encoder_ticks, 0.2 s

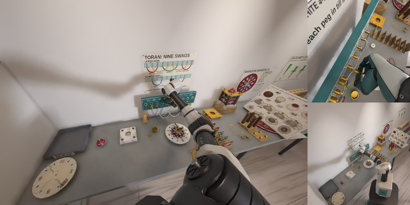R joints 27 55 75 38 -98 114, 447 -639 207, 48 27 -83, -45 -74 -50, 2, tips 17 34 106, 19 57 108, 6 45 64, -10 43 57, -22 41 52. Torso joints 417. Base. Head -45 35. Camera 56 -69 717, 58 -58 -58, -71 -71 0
2357,2677,2902,2485,935,3348,2,17,34,106,19,57,108,6,45,64,-10,43,57,-22,41,52,417,0,0,2048,1537,2446

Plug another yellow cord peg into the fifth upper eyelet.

2409,2645,2853,2435,921,3338,0,18,37,105,20,52,106,6,44,64,-11,42,56,-21,40,52,417,0,0,2048,1537,2446
